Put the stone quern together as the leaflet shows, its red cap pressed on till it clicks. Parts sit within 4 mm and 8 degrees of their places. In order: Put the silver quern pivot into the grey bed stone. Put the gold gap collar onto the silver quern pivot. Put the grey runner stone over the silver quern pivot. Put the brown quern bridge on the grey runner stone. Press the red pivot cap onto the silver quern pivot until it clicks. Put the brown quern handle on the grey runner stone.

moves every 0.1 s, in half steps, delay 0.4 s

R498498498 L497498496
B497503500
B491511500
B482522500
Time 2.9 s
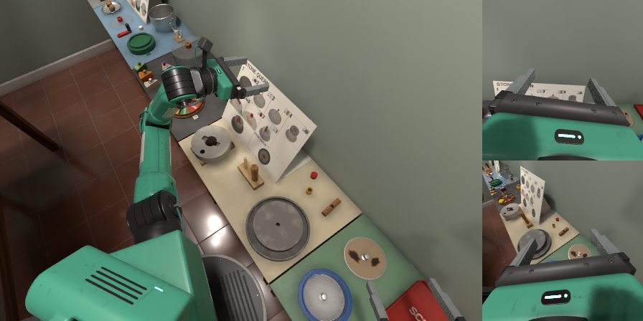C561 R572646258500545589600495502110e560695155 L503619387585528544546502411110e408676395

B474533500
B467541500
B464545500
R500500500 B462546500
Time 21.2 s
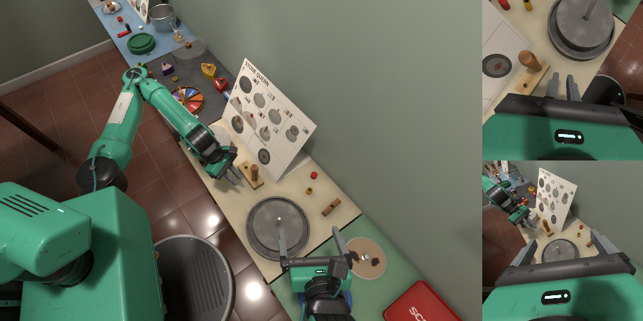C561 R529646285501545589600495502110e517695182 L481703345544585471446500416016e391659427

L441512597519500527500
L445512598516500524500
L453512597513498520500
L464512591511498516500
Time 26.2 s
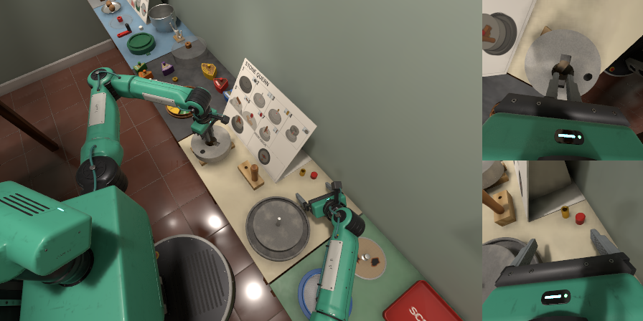C561 R552717339475562574595499532110e526679215 L453710397499600500449499414016e364656424

R491496534500540500477
R491496534500538500500
R491496534502536500500e503438540
R491498532502526500500e499454541
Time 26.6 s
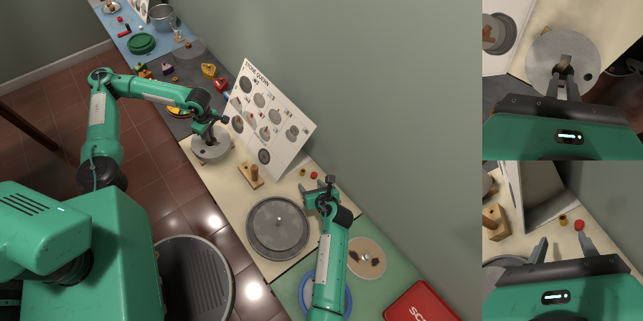C561 R550717347487562577599500516055e526675217 L453710397499600500449499414016e364656424

R490498526500518502500e496474535
R494500515500510502500e496490527
R497500507500506500500e497498517
Le502500502
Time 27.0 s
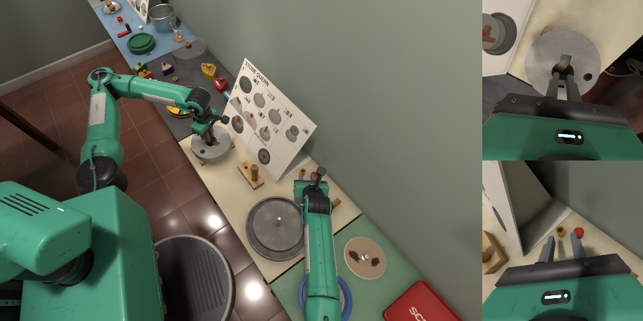C561 R548716355509562578599500489032e527663222 L453710397499600500449499414016e364656424

hold
hold
hold
hold
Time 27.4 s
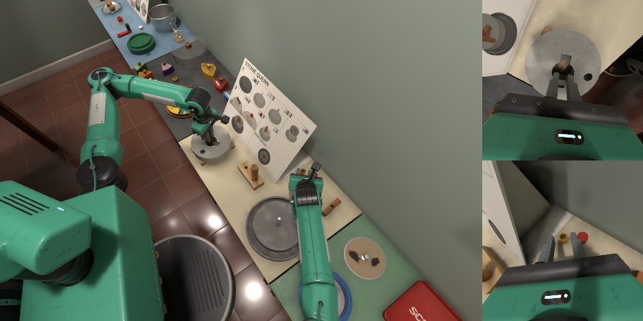C561 R547717359515562577598501480032e527659227 L453710397499600500449499414016e364655424

R499510506
R501522516502498500500
R501532520
R503534518
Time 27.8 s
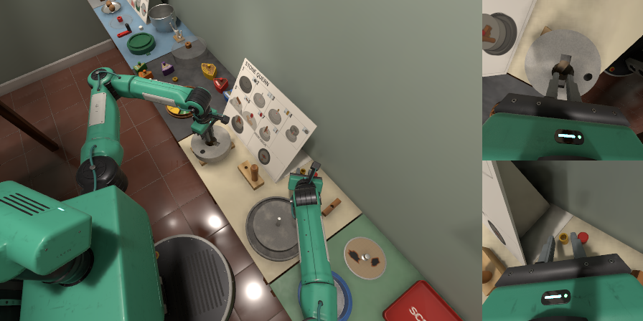C561 R547717359516562577598501480032e527660227 L453710397499600500449499414016e364656424

R500530514
R501520508
R498510502
hold
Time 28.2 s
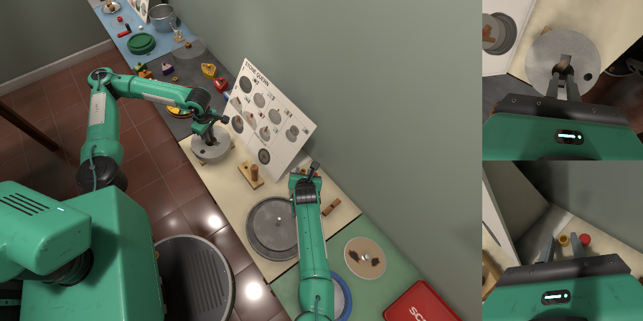C561 R547721362515562577598501481032e526664231 L453710397499600500449499414016e364656424

hold
R500496498500500500477
hold
hold
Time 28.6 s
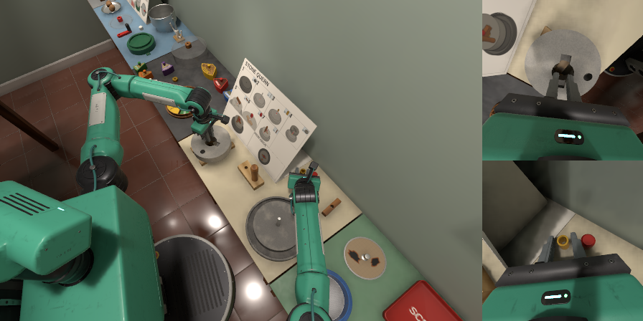C561 R548727365515562577598501481032e524667234 L453710397499600500449499414016e364656424

hold
hold
hold
R497482494e502488500
